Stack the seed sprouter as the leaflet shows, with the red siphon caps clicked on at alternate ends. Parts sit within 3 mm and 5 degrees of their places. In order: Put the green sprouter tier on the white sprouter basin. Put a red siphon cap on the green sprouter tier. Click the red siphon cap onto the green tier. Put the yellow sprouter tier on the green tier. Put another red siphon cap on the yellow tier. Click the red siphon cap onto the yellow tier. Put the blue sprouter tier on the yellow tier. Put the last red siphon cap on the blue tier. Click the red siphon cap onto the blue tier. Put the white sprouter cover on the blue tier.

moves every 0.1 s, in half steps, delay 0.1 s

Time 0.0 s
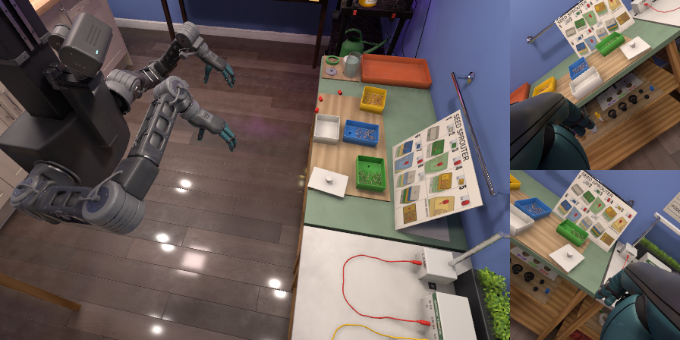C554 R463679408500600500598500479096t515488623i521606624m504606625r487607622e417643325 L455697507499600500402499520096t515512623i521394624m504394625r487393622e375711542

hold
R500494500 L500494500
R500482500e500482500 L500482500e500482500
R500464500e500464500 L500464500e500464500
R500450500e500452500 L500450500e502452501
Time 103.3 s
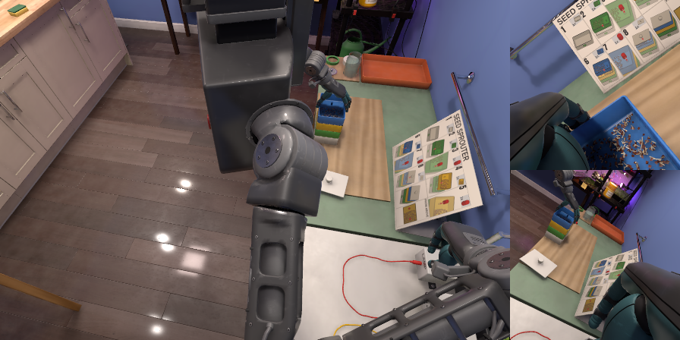C554 R587646298500600500532500595006t515532625i516562626m506543574r490540566e502628249 L577715485500600502402500521096t515516621i521393623m504394625r488395622e476631521

L502506501
L500506500
hold
hold
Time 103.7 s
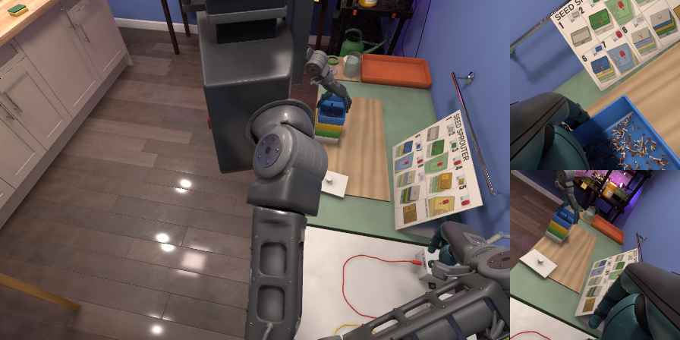C554 R587646298500600500532500595006t515532625i516562626m506543574r490540566e502628249 L578716485498600500402498521096t515516621i521392623m504394625r488395622e478632520

L500504500t499490502i500511503m499506501r500505501
Lt500497501i500504501m500502500r500502500
Lt500501500i500499500m500499500r500499500
L500502500t499503498i500497499m500497499r500497499
L500500500t499505497i500496497m500495497r500495497
L498496499t504507495i500493495m500489493r500491494
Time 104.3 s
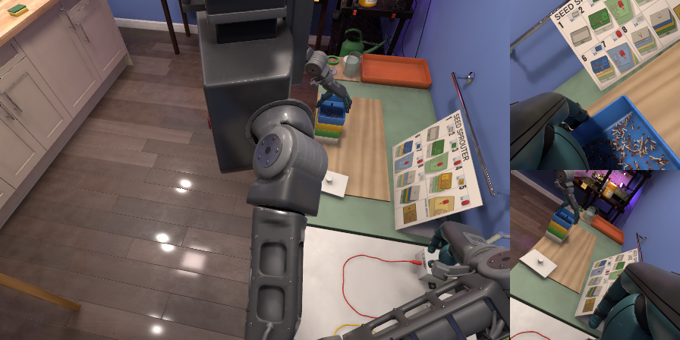C554 R587646299500600500532500595006t515532625i516562626m506543574r490540566e502628249 L578716485498600500402498521096t515519619i521389621m504392625r487393621e478632520

L498478499t497505497i500493495r500491494
L500462500t499501499i500496498m500494497
L502450501
L498454499r500499500
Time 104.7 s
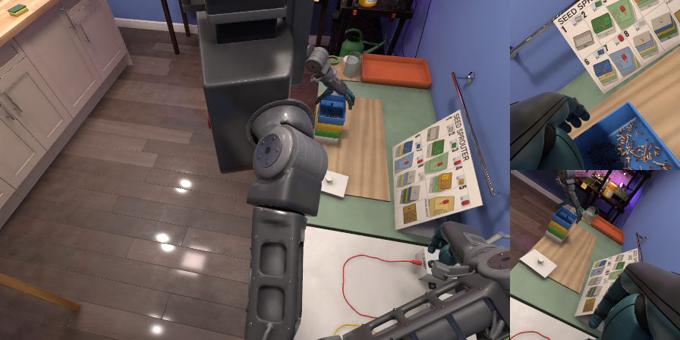C554 R587646299500600500532500595006t515532625i516562626m506543574r490540566e502628249 L578711485498600500402498521096t514524617i521383617m504382619r487383615e478629522

L498470499
hold
hold
hold
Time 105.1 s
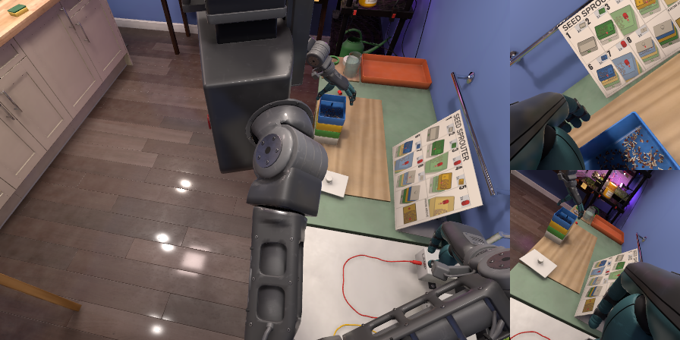C554 R587646298500600500532500595006t515532625i516562626m506543574r490540566e502628249 L578706485498600500402498521096t515523617i521383617m504382619r487382615e478623524

hold
Le489522491
Le476542482
L500500500e467558473
Le468562466
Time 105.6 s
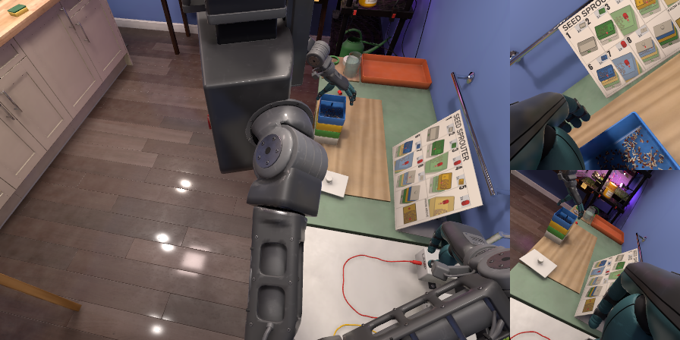C554 R587647299500600500532500595006t515532625i516562626m506543574r490540566e502628249 L578706485498600500402498521096t515523617i521383617m504382619r487382615e476627522

Le470568460
Le471570454
L499502502e474572449
L499500502e477570443
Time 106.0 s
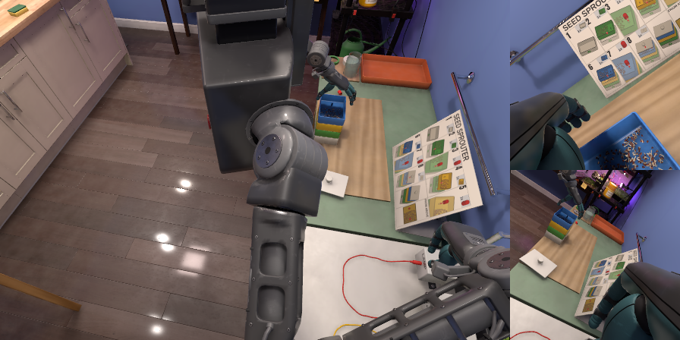C554 R587646299500600500532500595006t515532625i516562626m506543574r490540566e502628249 L578706485498600500402498521096t515523617i521383617m504382619r487382615e470640514

Le482570437
Le489568434
Le493566430
L499500502e497564427
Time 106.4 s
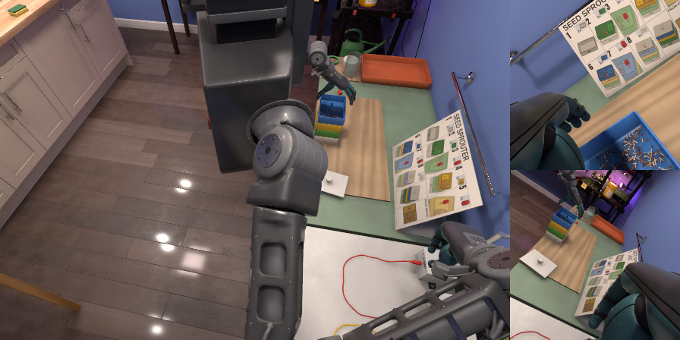C554 R587646298500600500532500595006t515532625i516562626m506543574r490540566e502628249 L578706485498600500402498521096t515523617i521383617m504382619r487382615e466654502

Le502560426
Le505542446
hold
hold
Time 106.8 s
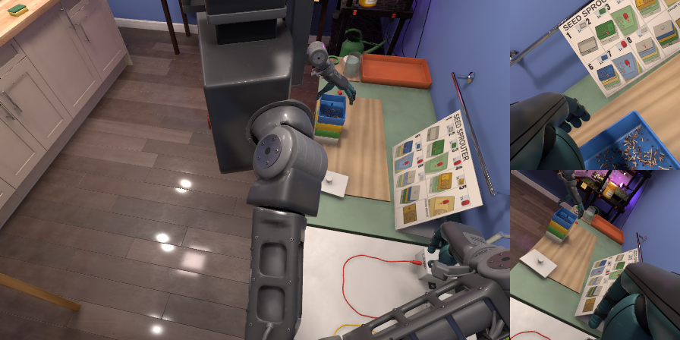C554 R587646298500600500532500595006t515532625i516562626m506543574r490540566e502628249 L578706485498600500402498521096t515523617i521383617m504382619r487382615e467665488

L500502500
hold
hold
Lt500499501i499501501m500504501
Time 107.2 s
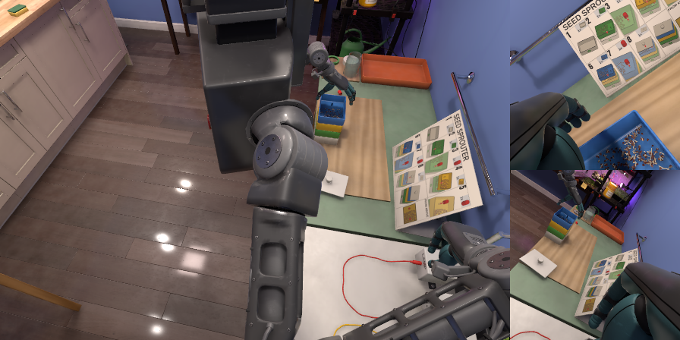C554 R587646298500600500532500595006t515532625i516562626m506543574r490540566e502628249 L578706485498600500402498521096t515523617i521383617m504382619r487382615e467666488

Lt500497502i497504503m500526501r500514504
Lt501493505i495508505m501560484r500550498
Lt502490505i495510505m502564465r502572471
Lt500492504m502542459r503558453
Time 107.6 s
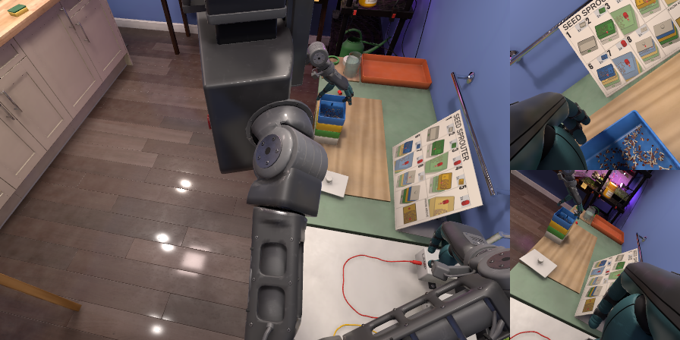C554 R587646299500600500532500595006t515532625i516562626m506543574r490540566e502628249 L578706485498600500402498521096t515519620i517388621m505428613r487417618e467666488

Lm501517471r503527459
hold
Lm500502495r500501493
Lr500500494
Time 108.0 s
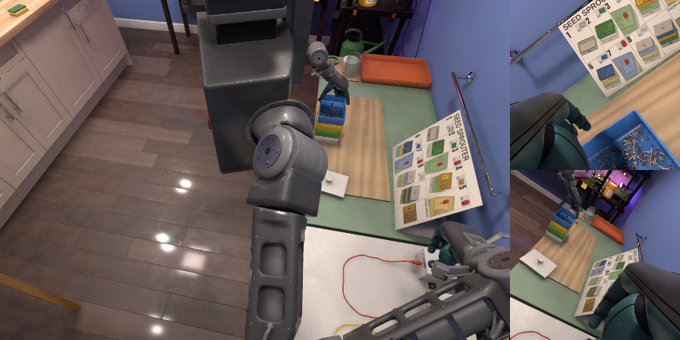C554 R587646299500600500532500595006t515532625i516562626m506543574r490540566e502628249 L578706485498600500402498521072t515513623i515394623m506456576r490460571e467666488

hold
hold
hold
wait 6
L502472505495496502500t500488501i500518502
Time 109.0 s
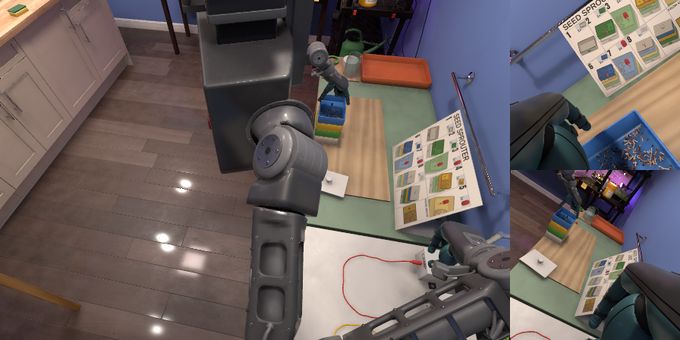C554 R587646299500600500532500595006t515532625i516562626m506543574r490540566e502628249 L578706485498600500402498521072t515513623i515394623m506457575r490460566e467666488

L505446516488492500500
L515426543483488502500t500486501i500515501
L521424565480486503500t500488500i500512500
L529430583478484502500t500487500i500512500
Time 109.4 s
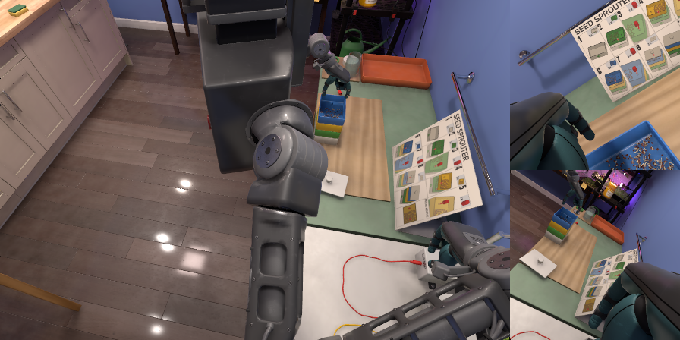C554 R587646298500600500532500595006t515532625i516562626m506543574r490540566e502628249 L579697488498600493401499516051t515500624i515411625m506457575r490460566e469665491

L533444592478484502500t500488500i500512500
L534456599477484501500t500489500i500506500
L536462605477484501500t500490500i500505500
L536470605478484499500t501500500m500500499
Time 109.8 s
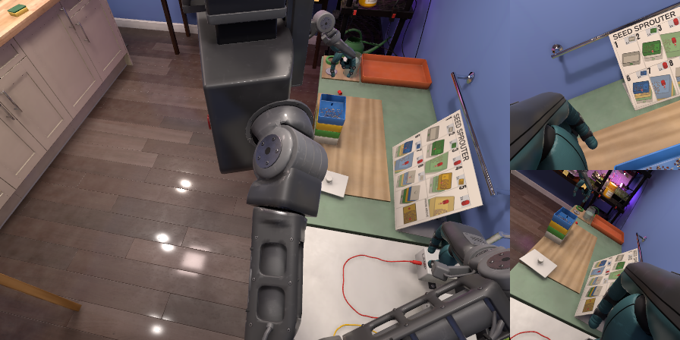C554 R587646298500600500532500595006t515532625i516562626m506543574r490540566e502628249 L586685506498597478400499505030t515485624i515425626m506457575r490460566e479662498

L537476606479484500500t501494499i501512498m500500498r500499498
L537482606479484497500t500499500i500501500m500499500r500499500
L536484607479484497500t500491499i501508499m500500499r500500499
L536486607479484497500t499498501i499496501m500500501r500500501
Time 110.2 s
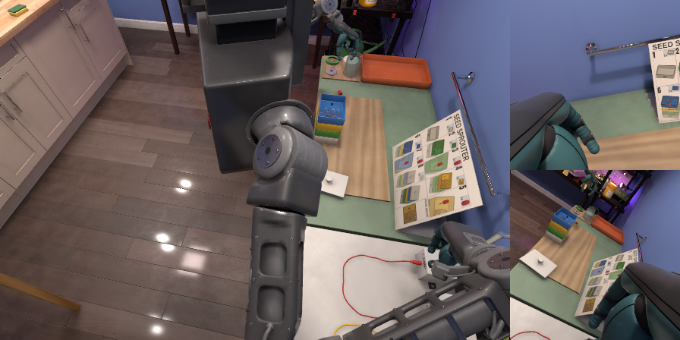C554 R587646299500600500532500595006t515532625i516562626m506543574r490540566e502628249 L593680527502593462400499494020t516479624i516432625m506457573r490459565e492657505

L537490606479484497500t500494499i500505499m500500499r500501500
L538494601481484496500t500502500i499496500m500500501r500500501
L533498596482484495500t500502500
L529498583486486497500
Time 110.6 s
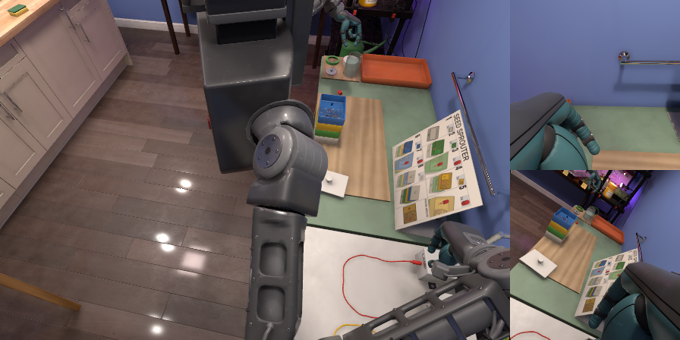C554 R587646299500600500532500595006t515532625i516562626m506543574r490540566e502628249 L601677548508585449401499483015t515475624i516433625m506457573r490460566e508647511

L525500566488490498500
L517502544492494498500
L508502523498496499500
hold
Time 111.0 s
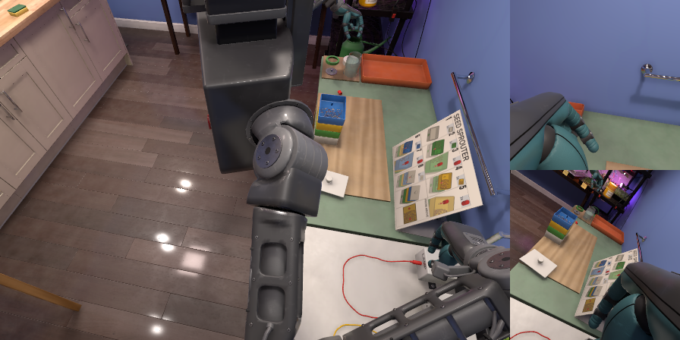C554 R587646299500600500532500595006t515532625i516562626m506543574r490540566e502628249 L606676561515579441403500476019t515478624i515429625m506457574r490460566e523632514

L499502502
hold
R500502500 L500502500
R500508500e502508501 L500508500e503508499
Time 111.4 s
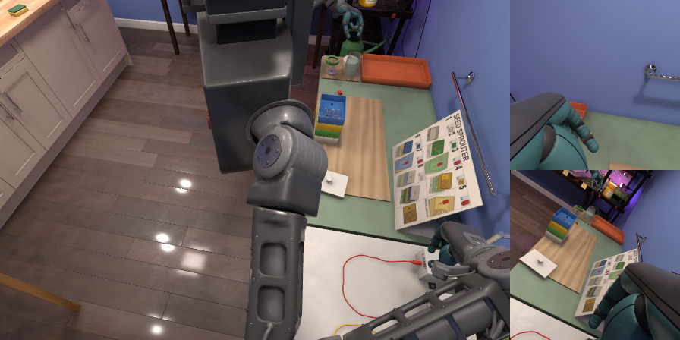C554 R587646299500600500532500595006t515532625i516562626m506543574r490540566e502628249 L606677563515580442403500475019t515478624i515429625m506457574r490460566e524631514

R500516500e502518501 L500516500e503516499
R500524500e502526501 L500524500e500526500
R500534500e500534500 L501534498e500534500
R500542500e500540500 L500542500e502538501
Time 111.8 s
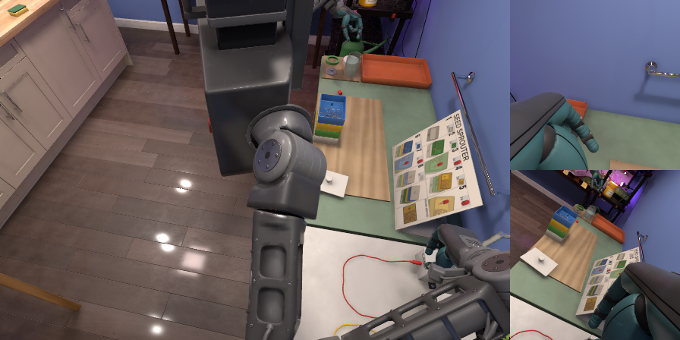C554 R587650299500600500532500595006t515532625i516562626m506543574r490540566e502631249 L606680562515580442403500475019t515478624i515429625m506457574r490460566e524634514

R500550500e497544501 L500550500e503540499
R500552500e497544501 L500550500e504540500
R500548500e497544501 L500548500e503540499
R500542500e500542500 L500542500e500542500
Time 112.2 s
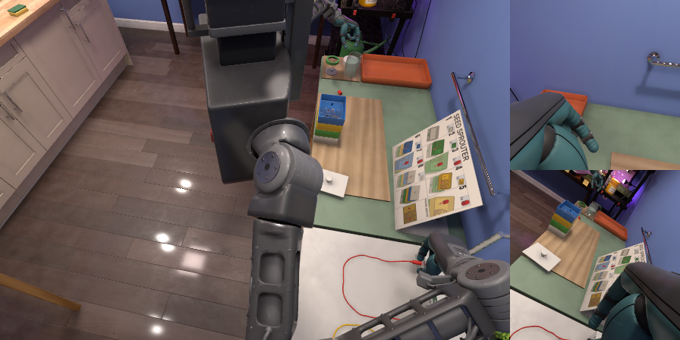C554 R587660299500600500532500595006t515532625i516562626m506543574r490540566e502640249 L606690562515580442403500475019t515478624i515429625m506457574r490460566e525642514

R500540500e500542500 L500542500e500542500
R500540500e501540498 L500540500e500542500
R500542500e501542498 L500542500e500542500
R500544500e500544500 L500544500e500542500
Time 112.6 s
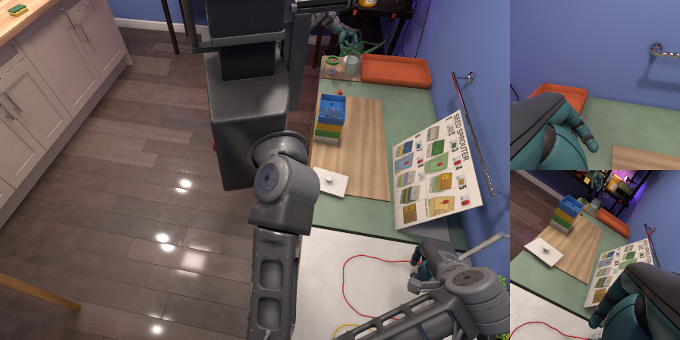C554 R587669298500600500532500595006t515532625i516562626m506543574r490540566e502648249 L606699562515580442403500475019t515478624i515429625m506457574r490460566e525650514

R500542500e500544500 L500544500e500542500
R500540500e501542498 L500542500e500542500
R500540500e501542498 L500540500e500544500
R500544500e500544500 L500542500e500542500
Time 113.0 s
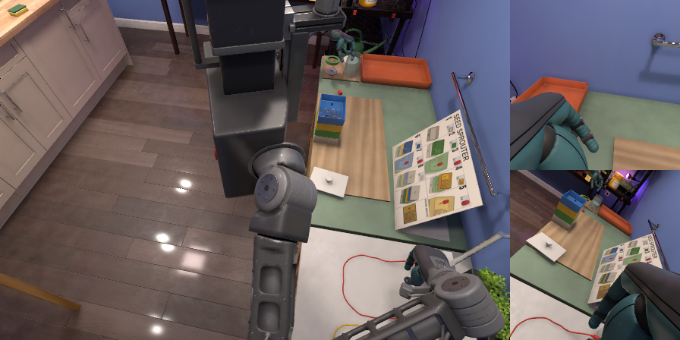C554 R587677298500600500532500595006t515532625i516562626m506543574r490540566e502657249 L606708562515580442403500475019t515478624i515429625m506457574r490460566e525659514

R500544500e500542500 L500544500e500542500
R500542500e500542500 L500542500e500542500
R500540500e501542498 L500540500e500542500
R500540500e503542499 L500540500e500542500
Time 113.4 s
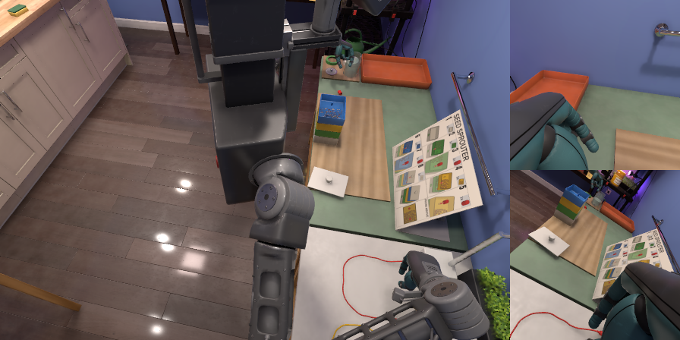C554 R587686298500600500532500595006t515532625i516562626m506543574r490540566e502666249 L606716562515580442403500475019t515478624i515429625m506457574r490460566e525668514

R500542500e500542500 L500542500e500542500
R500542500e500542500 L500542500e500542500
R500542500e500542500 L500542500e500542500
R500542500e500542500 L500544500e500542500
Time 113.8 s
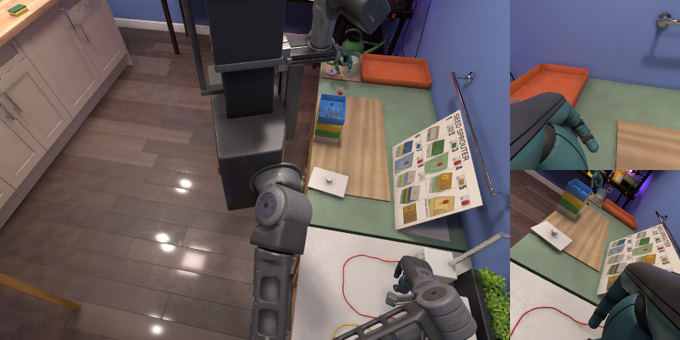C554 R587695299500600500532500595006t515532625i516562626m506543574r490540566e502674249 L606725562515580442403500475019t515478624i515429625m506457574r490460566e525676514

R500542500e500542500 L500542500e500542500
R500542500e500542500 L500540500e500542500
R500542500e500542500 L500540500e500542500
R500540500e500540500 L500542500e500542500
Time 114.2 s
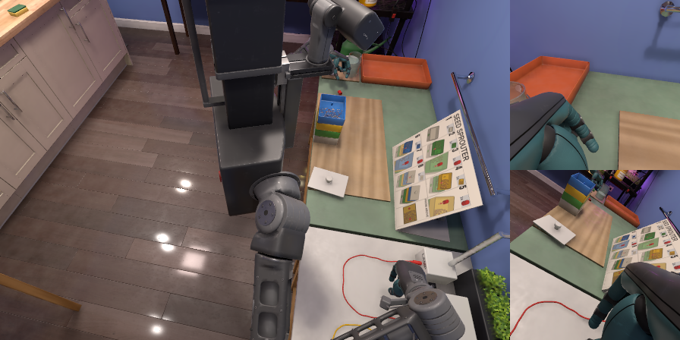C554 R587703299500600500532500595006t515532625i516562626m506543574r490540566e502683249 L606733563515580442403500475019t515478624i515429625m506457574r490460566e525685514

R500540500e501542498 L500542500e500542500
R500542500e501542498 L500542500e500542500
R500540500e503542499 L500540500e499544502
R500534500e504542497 L500534500e497546501
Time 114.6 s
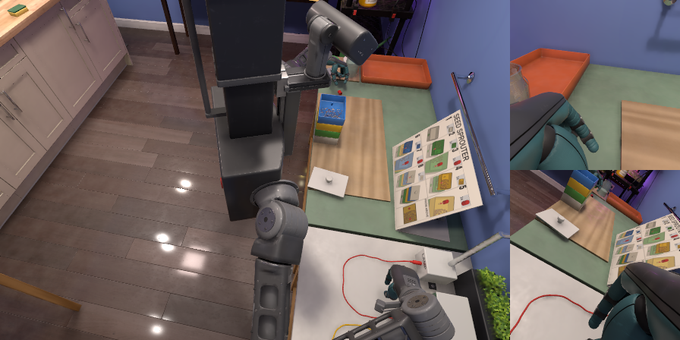C554 R587712299500600500532500595006t515532625i516562626m506543574r490540566e502691249 L606742562515580442403500475019t515478624i515429625m506457574r490460566e525693514

R500524500e505534498 L500524500e495538502
R500514500e503520499 L500514500e497522501
R500506500 Le500506500
hold
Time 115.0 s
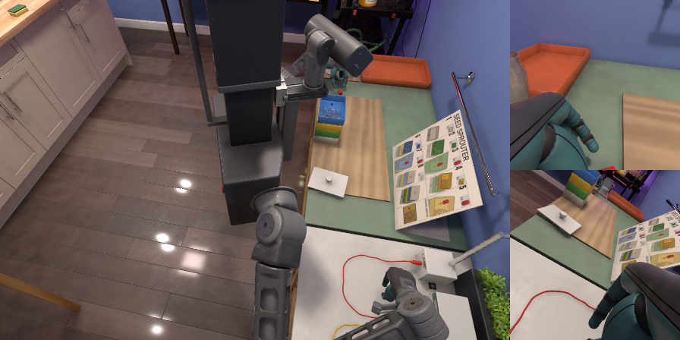C554 R587716299500600500532500595006t515532625i516562626m506543574r490540566e502698249 L606746563515580442403500475019t515478624i515429625m506457574r490460566e524701514

hold
hold
L501520494
L504538489500498500500
L503540486
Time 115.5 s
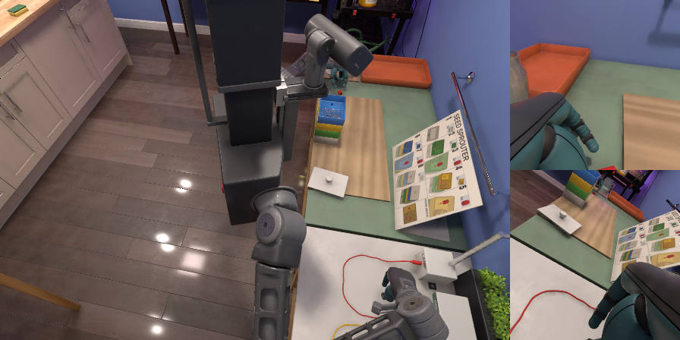C554 R587716299500600500532500595006t515532625i516562626m506543574r490540566e502698249 L606747562515580442403500475019t515478624i515429625m506457574r490460566e524701514

L503528490
L502514497
hold
hold
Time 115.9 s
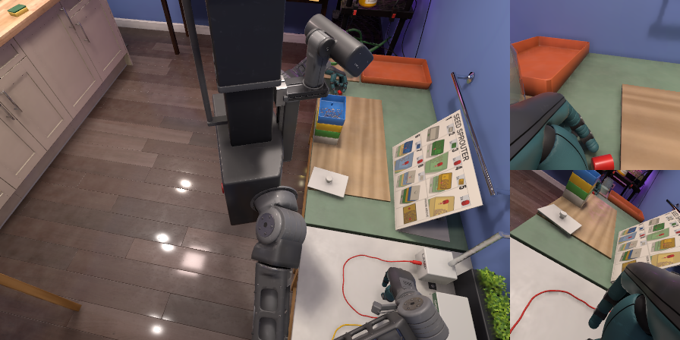C554 R587716299500600500532500595006t515532625i516562626m506543574r490540566e502698249 L607753560515580442403500474020t515478624i515429625m506457574r490460566e524704513

Lt500494500i500504500
Lt500496500
Li500501500m500500499r500500498
Lt499497500i500501500m500500497
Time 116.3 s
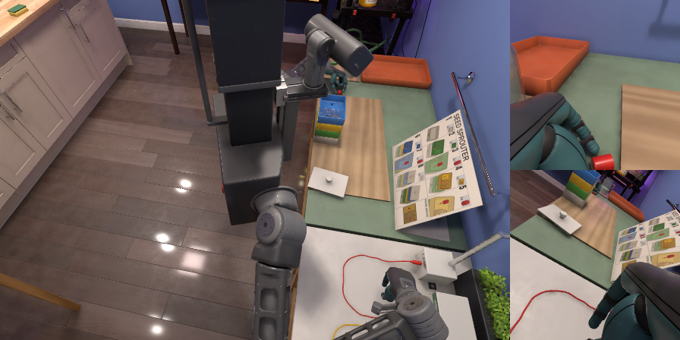C554 R587716299500600500532500595006t515532625i516562626m506543574r490540566e502698249 L607753560515580442403500474015t516474624i515432625m506457574r490460565e524704513

Li500501500r500500497
hold
Lt499498499i500502500m500500499
Lt499498499i500502500m500500499
hold
hold
Lt500499500
hold
Li500501500
Lr500500499
hold
Lt500499500i500501500
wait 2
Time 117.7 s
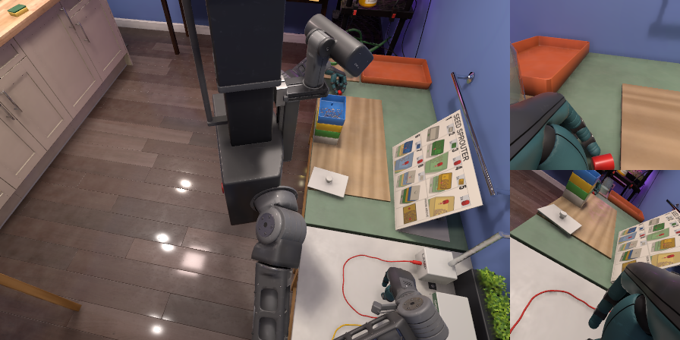C554 R587716299500600500532500595006t515532625i516562626m506543574r490540566e502698249 L607754560515580442403500474009t516470624i516435625m506457570r490460562e524704513

Li500501500
Lt500499500
hold
Li500501500
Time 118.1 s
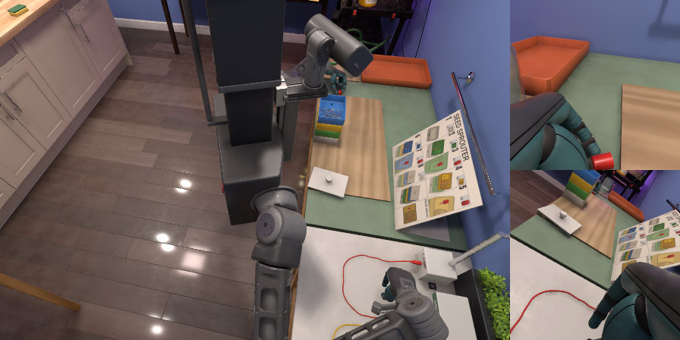C554 R587716298500600500532500595006t515532625i516562626m506543574r490540566e502698249 L607754560515580442403500474008t516469624i516436625m506457570r490460562e524704513

Lt499499500
hold
Lt499501500m500500504r500500504
Lt500499500i500502499m500500502r500500503
Lr500500501
Lm500500498r500500498
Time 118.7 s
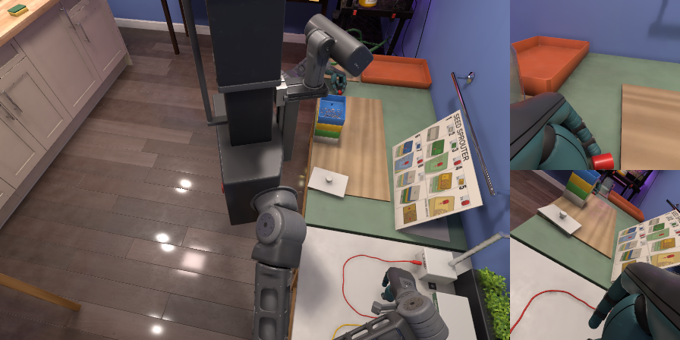C554 R587716299500600500532500595006t515532625i516562626m506543574r490540566e502698249 L607754560515580442403500474006t516468624i516437625m506457573r490460565e524704513

hold
hold
L500498500m500500499
L500496500t499499500
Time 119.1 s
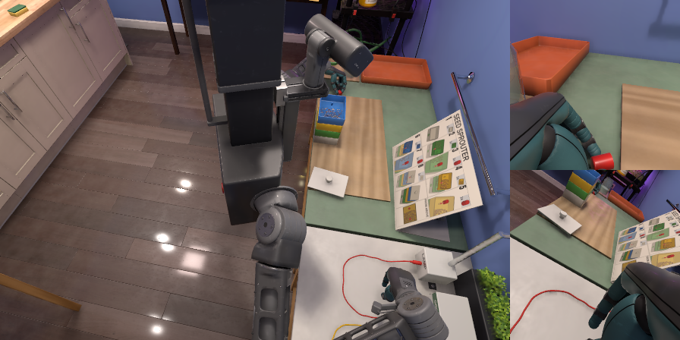C554 R587716299500600500532500595006t515532625i516562626m506543574r490540566e502698249 L607754560515580442403500474006t516468624i516437625m506457571r490460563e524704513

hold
hold
hold
hold
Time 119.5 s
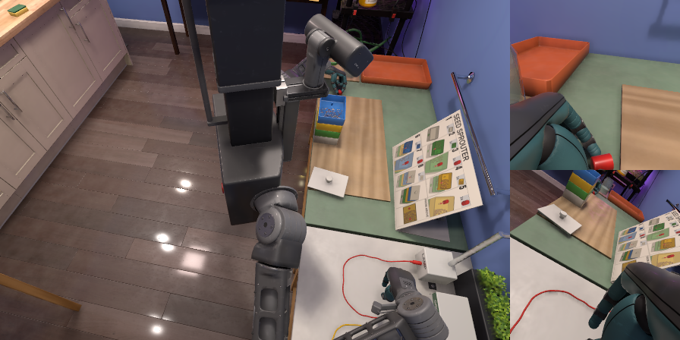C554 R587716298500600500532500595006t515532625i516562626m506543574r490540566e502698249 L607753560515580442403500474006t515468624i516437625m506457571r490460563e524704513

Lt501499499
hold
hold
Lt500499500
hold
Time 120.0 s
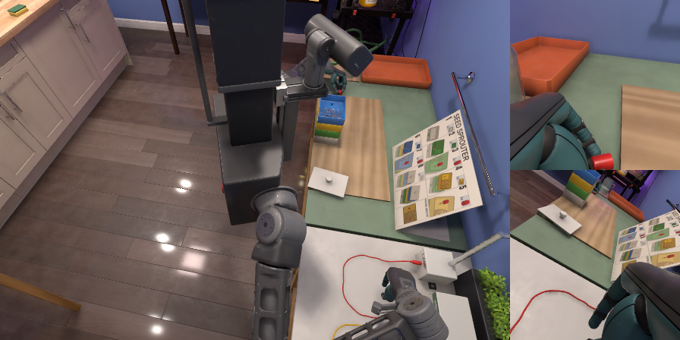C554 R587716298500600500532500595006t515532625i516562626m506543574r490540566e502698249 L607753560515580442403500474006t516468623i516437625m506457571r490460563e524704513

hold
L500498500
hold
L500498500
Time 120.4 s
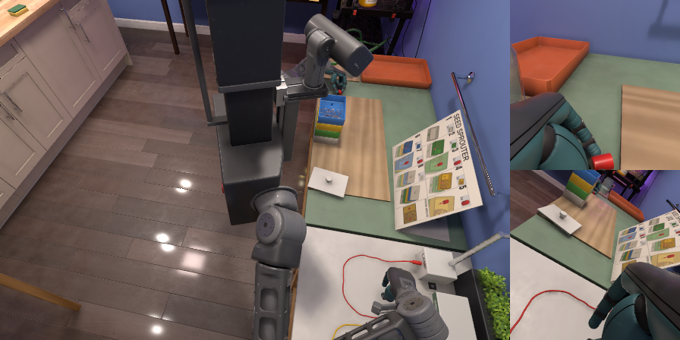C554 R587716298500600500532500595006t515532625i516562626m506543574r490540566e502698249 L607753560515580442403500474006t516468624i516437625m506457571r490460563e524704513

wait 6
L500498500
L500496500
hold
hold
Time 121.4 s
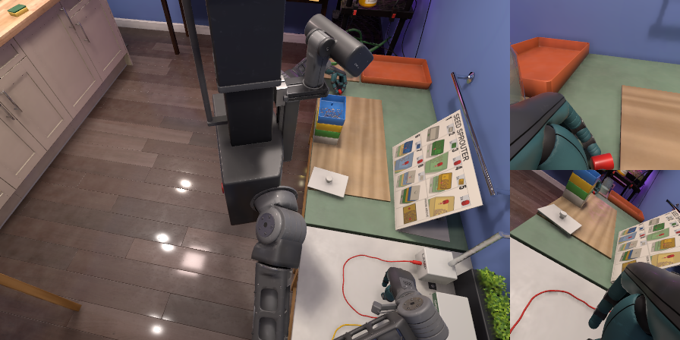C554 R587716298500600500532500595006t515532625i516562626m506543574r490540566e502698249 L607752560515580442403500474006t516468624i516437625m506457571r490460563e523704513

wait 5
R500498500 L500498500
R500492500e500492500 L500492500e499492502
R500482500e500482500 L500482500e499482502
R500474500e500472500 L500472500e500472500
